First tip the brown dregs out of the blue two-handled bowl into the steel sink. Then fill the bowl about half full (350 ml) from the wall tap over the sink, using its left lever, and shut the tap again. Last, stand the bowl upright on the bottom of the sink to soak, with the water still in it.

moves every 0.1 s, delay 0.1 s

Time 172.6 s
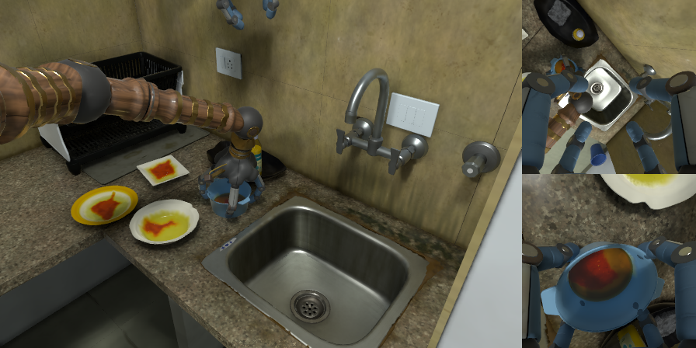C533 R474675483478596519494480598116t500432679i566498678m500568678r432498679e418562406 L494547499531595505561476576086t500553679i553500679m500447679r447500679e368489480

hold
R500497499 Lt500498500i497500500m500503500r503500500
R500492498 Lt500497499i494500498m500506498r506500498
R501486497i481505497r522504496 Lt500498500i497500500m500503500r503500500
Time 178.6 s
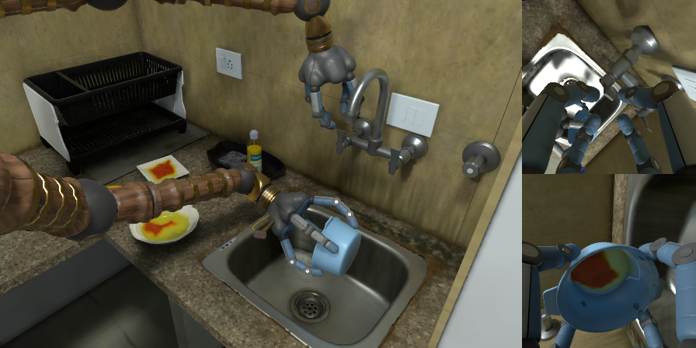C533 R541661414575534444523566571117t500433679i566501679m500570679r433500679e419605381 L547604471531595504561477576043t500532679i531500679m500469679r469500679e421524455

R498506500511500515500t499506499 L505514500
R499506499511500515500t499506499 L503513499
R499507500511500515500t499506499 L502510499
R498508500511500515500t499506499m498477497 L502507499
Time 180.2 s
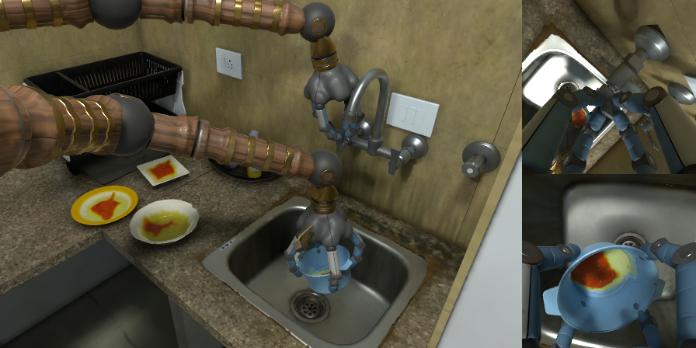C533 R539683420507600495487506599117t500433679i566501679m500570679r433500679e439574401 L550613472531595505561476576021t500521679i521500680m500480679r480500679e426531450

R526514520512504514500t499506499 Lt500495500m500505500r501500499
R526513520511504513500t499506499 Lt500495500m500500501
R521510517509503510500t499506499 Lt500495500m500499500
R516507513508503508500t499506499 Lt500495500
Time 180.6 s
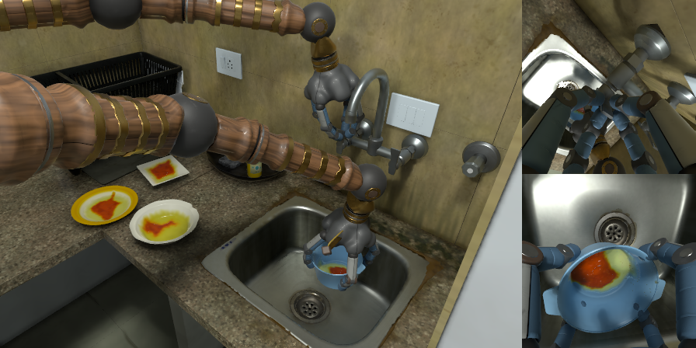C533 R549690429486598511493488599117t500433679i566501679m500570679r433500679e469572394 L550613472531595505561476576011t500514679i522500679m500484680r481500679e425531450

R509504509506502505500t499506499r521507496 Lt500495500i499500500
R503501503t499506499 Lt500495500
Rt499506499 Lt500497498i494500497m500507497r505500498
Rt499506499r522507496 Lt500490492i480500489m500520489r518500490
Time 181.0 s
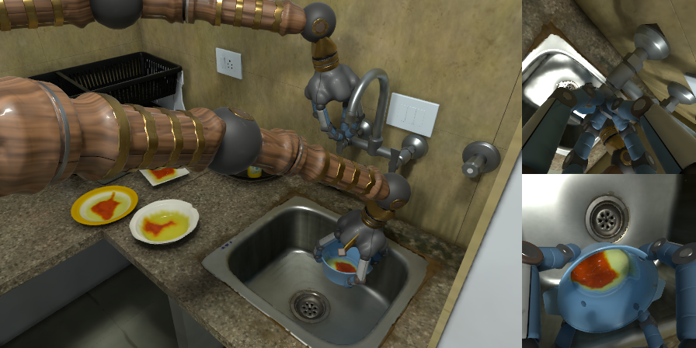C533 R554692434478596519496480598117t500434678i566501679m500570678r433500679e484574386 L551613472531595505561476576006t500508679i523500680m500483679r481500679e425531450

Rt499506499 Lt500483486i470500481m500530480r528500481
Rt499506499 Lt500482487i469499481m500529480r529499481
Rt499506499 Li471498481r528499481
R496498499t499506499 L496496499r527499482
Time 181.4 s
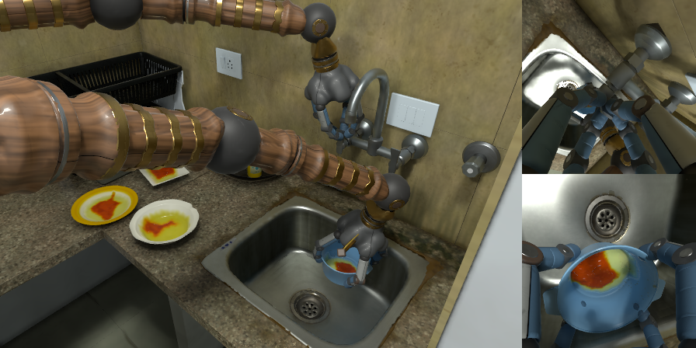C533 R554692434479596519496479598117t500434678i566501679m500570678r433500679e483574386 L550614472531595505561477576001t500507676i520502678m500486678r484501677e426531450

Rt499506499 L495495500
Rt499506499 Lt500480486i468498478m500532477r531499478
R498497499t499506499 Lt500478484i464498475m500535473r535499474
Rt499506499 L496495499t500475481i461498471m500539469r538499470
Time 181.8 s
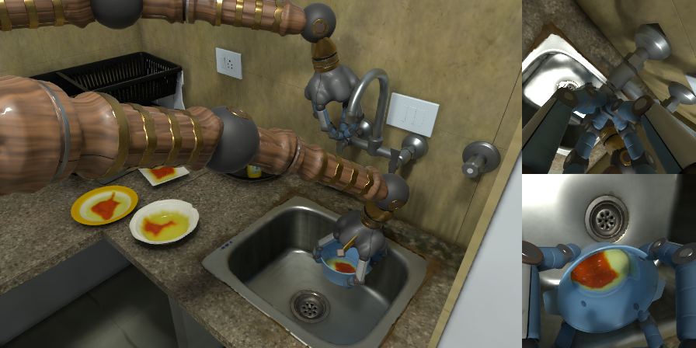C533 R554692434479596519496479598117t500434678i566501679m500570678r433500679e482574386 L550614472531595505561477576001t500507677i520502678m500486678r484501677e425531450

Rt499506499 L496496500499499499500
Rt499506499 L493496502495500495500
Rt499506499 L488497506491500489500i467492476
Rt499506499 L484499509488499486500t500476482i468493475
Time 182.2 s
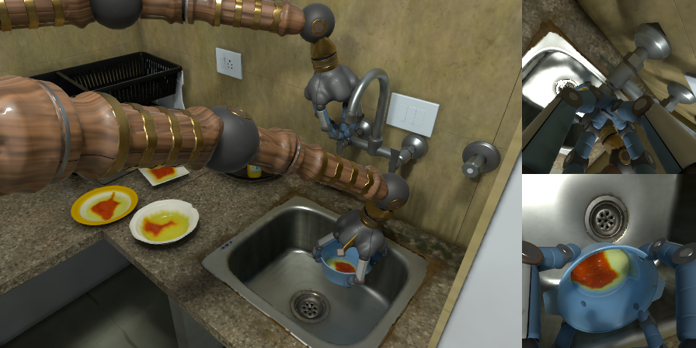C533 R554692434478596520496479598117t500434678i566501679m500570678r433500679e482574387 L551614472533594502560477576000t500506676i514507675m501487678r485501677e423531453

Rt499506499 L483500511486500485500
Rt499506499 L484502510486500485500
Rt499506499 L484503509487499485500
Rt499506499 L485504509487499485500t500475481m499539468
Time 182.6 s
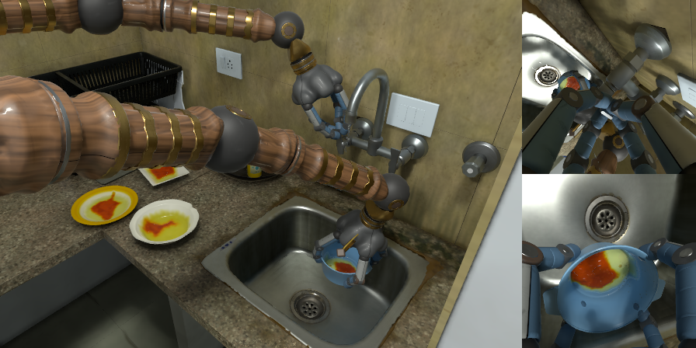C533 R554692434479596519496479598117t500434678i566501679m500570678r433500679e482574387 L548614474552584485556480580000t500506676i514507675m501487678r485501677e408539467

Rt499506499 L485505509487500485500
Rt499506499 L485506508487500485500
Rt499506499 L486507508486499485500
Rt499506499 L487508507486499486500
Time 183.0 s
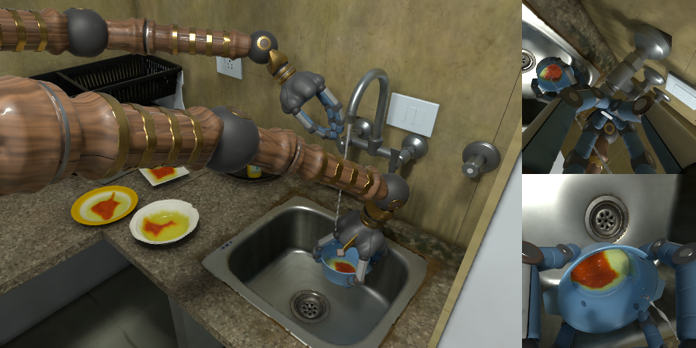C533 R554692434479596519496479598117t500434678i566501679m500570678r433500679e482574386 L546615476569567471552483584000t500506676i514507675m501487678r485502677e395554473

Rt499506499 L488509506487500486500
Rt499506499 L488510506487500485500
Rt499506499 L488511506487499486500
Rt499506499 L489509505491499490500
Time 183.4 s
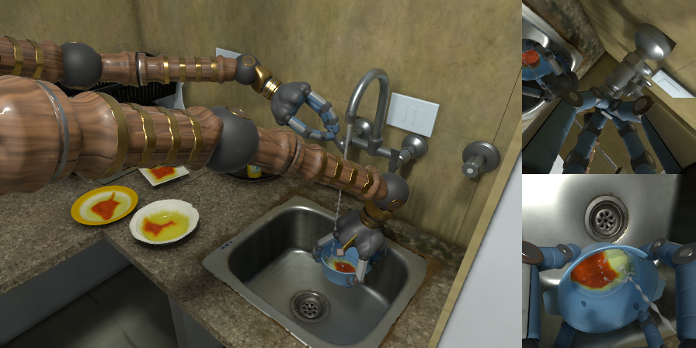C533 R554692434479596519496479598117t500434678i566501679m500570678r433500679e482574386 L544618477582540459549490587000t500506676i514507675m501487678r485501677e388577468

Rt499506499
Rt499506499
Rt499506499
Rt499506499r521507496
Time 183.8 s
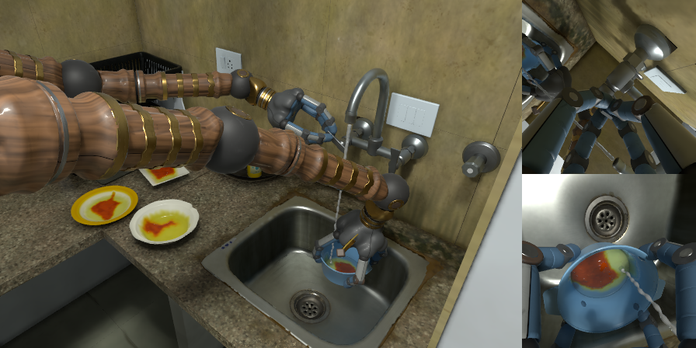C533 R554692434479596519496479598117t500434678i566501679m500570678r433500679e483574386 L543619478584533457548492587000t500506676i514507675m501487678r485501677e388579466

Rt499506499
Rt499506499
Rt499506499r522507496
Rt499506499
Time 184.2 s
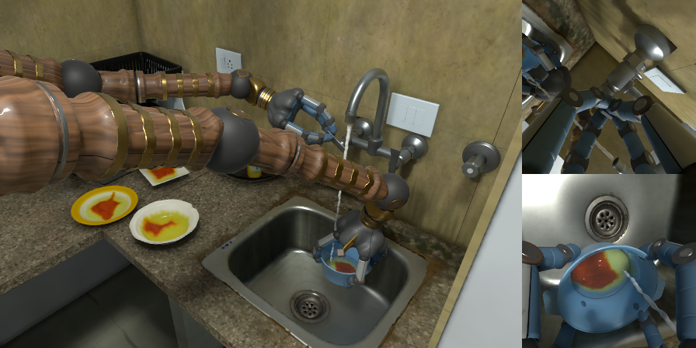C533 R554692434479596519496479598117t500433678i566501679m500570679r433500679e483574386 L543619478584533457548492587000t500506676i514507675m501487678r485501677e388579466

Rt499506499
Rt499506499r521507496
Rt499506499
Rt499506499
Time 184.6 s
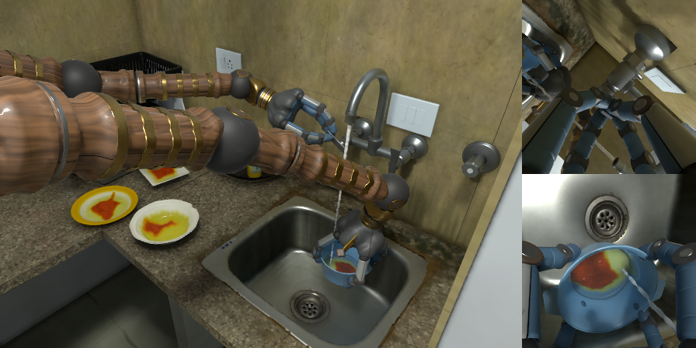C533 R554692434479596519496479598117t500433678i566501679m500570679r433500679e483574386 L543619478584533457548492587000t500506676i514507675m501487678r485501677e388580466

Rt499506499r522507496
Rt499506499
Rt499506499
Rt499506499r521507496
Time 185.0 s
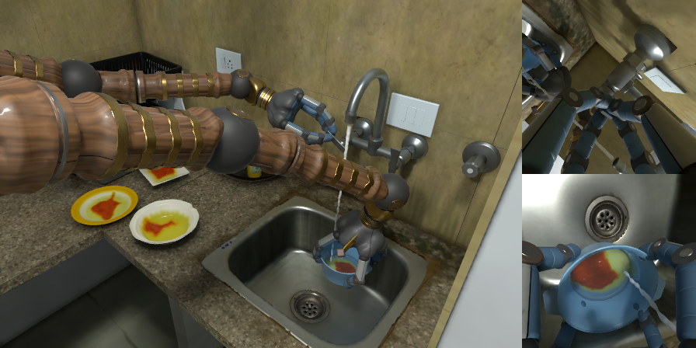C533 R554692434479596519496479598117t500433678i566501679m500570679r433500679e483574386 L543619478584533457548492587000t500506676i514507675m501487678r485501677e388580466

Rt499506499
Rt499506499
Rt499506499r522507496
Rt499506499
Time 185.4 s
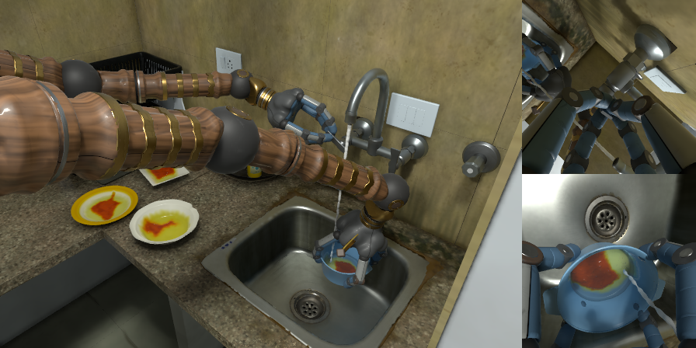C533 R554692434479596519496479598117t500433678i566501679m500570679r433500679e483574386 L543619478584533457548492587000t500506676i514507675m501487678r485501677e388580466

Rt499506499
Rt499506499r521507496
Rt499506499
Rt499506499
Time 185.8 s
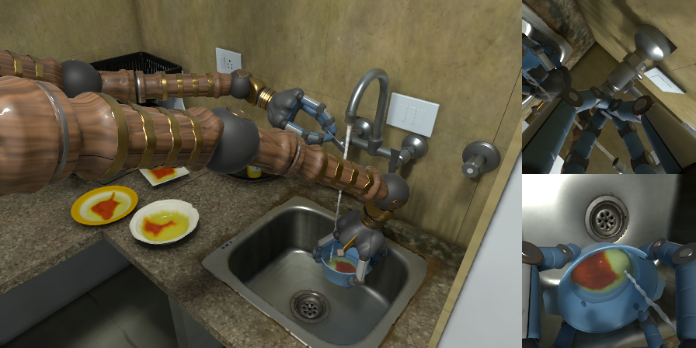C533 R554692434479596519496479598117t500433678i566501679m500570679r433500679e483574386 L543619478584533457548492587000t500506676i514507675m501487678r485501677e388580466

Rt499506499r522507496
Rt499506499
Rt499506499
Rt499506499r521507496
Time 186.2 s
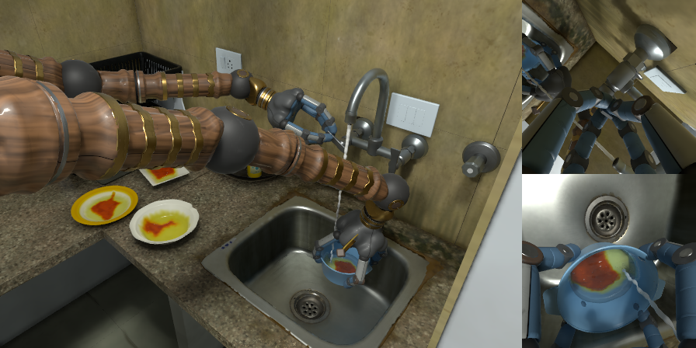C533 R554692434479596519496479598117t500433678i566501679m500570679r433500679e483574386 L543619478584533457548492587000t500506676i514507675m501487678r485501677e388580466

Rt499506499
Rt499506499
Rt499506499r522507496
Rt499506499
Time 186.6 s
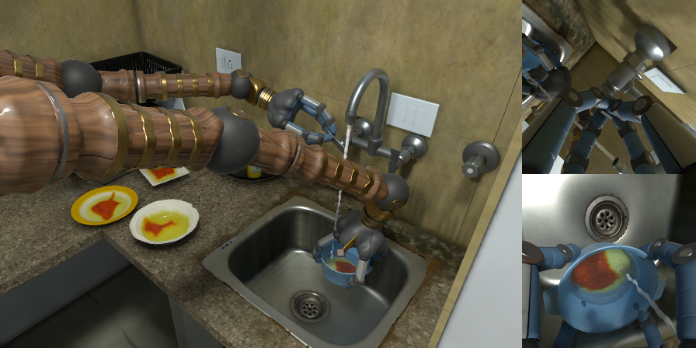C533 R554692434479596519496479598117t500433678i566501679m499570679r433500679e483574386 L543619478584533457548492587000t500506676i514507675m501487678r485501677e388580466

Rt499506499
Rt499506499r521507496
Rt499506499
Rt499506499
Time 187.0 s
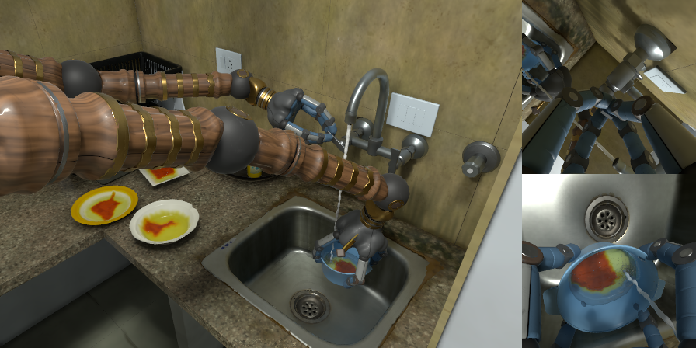C533 R554692434479596519496479598117t500433679i566501679m499570679r433500679e483574386 L543619478584533457548492587000t500506676i514507675m501487678r485501677e388580466

Rt499506499r522507496
Rt499506499
Rt499506499
Rt499506499r521507496
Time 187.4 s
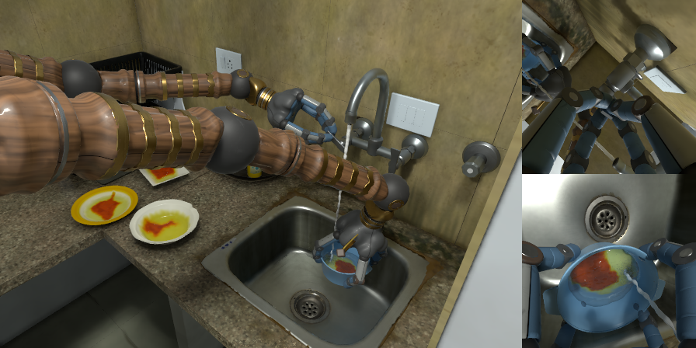C533 R554692434479596519496479598117t500433679i566501679m499570679r433500679e483574386 L543619478584533457548492587000t500506676i514507675m501487678r485501677e388580466

Rt499506499
Rt499506499
Rt499506499r522507496
Rt499506499
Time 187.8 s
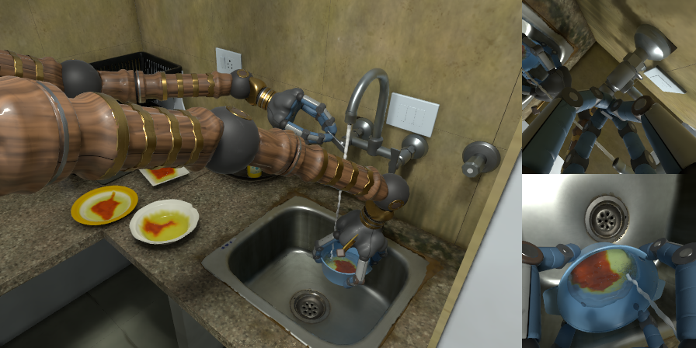C533 R554692434479596519496479598117t500433678i566501679m499570679r433500679e483574386 L543619478584533457548492587000t500506676i514507675m501487678r485501677e388580466

Rt499506499
Rt499506499r521507496
Rt499506499
Rt499506499
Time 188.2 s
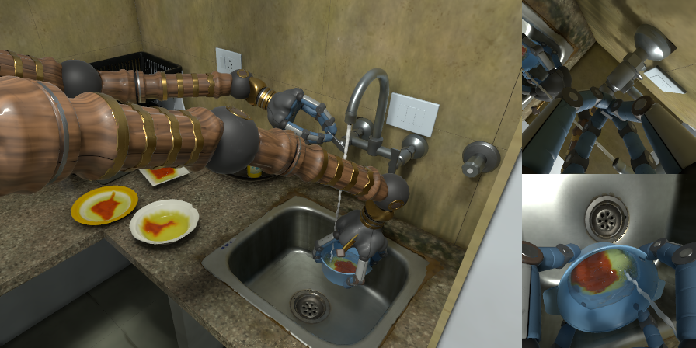C533 R554692434479596519496479598117t500433678i566501679m499570679r433500679e483574386 L543619478584533457548492587000t500506676i514507675m501487678r485501677e388580466

Rt499506499r522507496
Rt499506499
Rt499506499
Rt499506499r521507496
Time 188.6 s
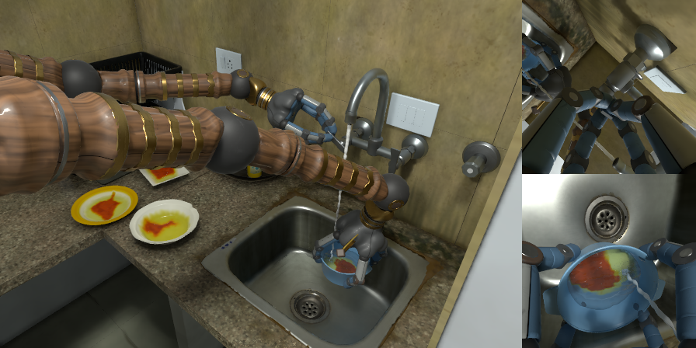C533 R554692434479596519496479598117t500433678i566501679m499570678r433500679e483574386 L543619478584533457548492587000t500506676i514507675m501487678r485501677e388580466

Rt499506499
Rt499506499
Rt499506499r522507496
Rt499506499
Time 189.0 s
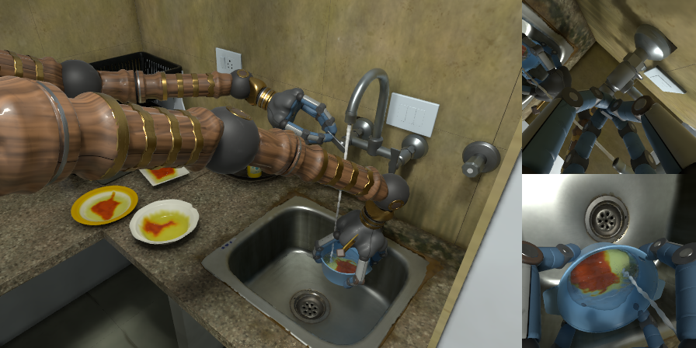C533 R554692434479596519496479598117t500433678i566501679m499570678r433500679e483574386 L543619478584533457548492587000t500506676i514507675m501487678r485501677e388580466

Rt499506499
Rt499506499
Rt499506499
Rt499506499
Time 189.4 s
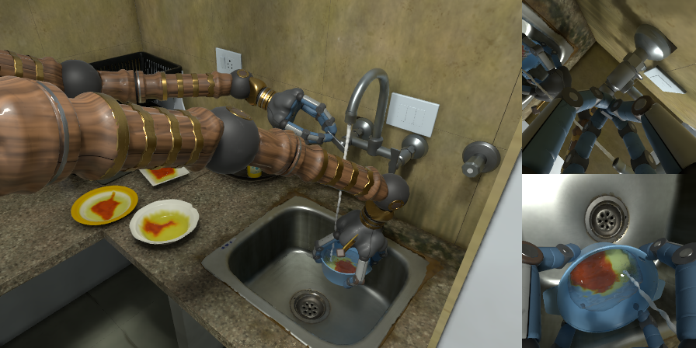C533 R554692434479596519496479598117t500433678i566501679m499570678r433500679e483574386 L543619478584533457548492587000t500506676i514507675m501487678r485501677e388580466

Rt499506499
Rt499506499
Rt499506499
Rt499506499 L494501501502500502500
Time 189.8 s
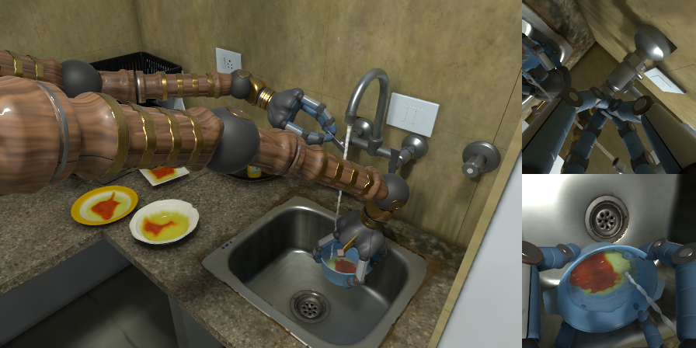C533 R554692434479596519496479598117t500433678i566501679m499570678r433500679e483574386 L543619478584533457548492587000t500506676i514507675m501487678r485501677e388580466

Rt499506499 L496495499507500508500
Rt499506499 L499490496511499513500
Rt499506499 L502487493512499514500
Rt499506499 L505484490513500514500
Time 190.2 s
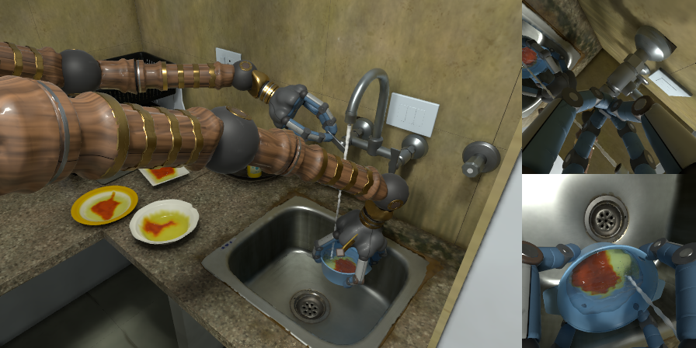C533 R554693435479596519496479598117t500433678i566501679m499570678r433500679e482574386 L544618478579548462549488587000t500506676i513507675m503486678r488501676e389568472

R498496498t499506499 L508482487513500515500
R499497497t499506499 L511482485513500515500
Rt499506499 L511485485514501514500
Rt499506499 L511488485514501514500
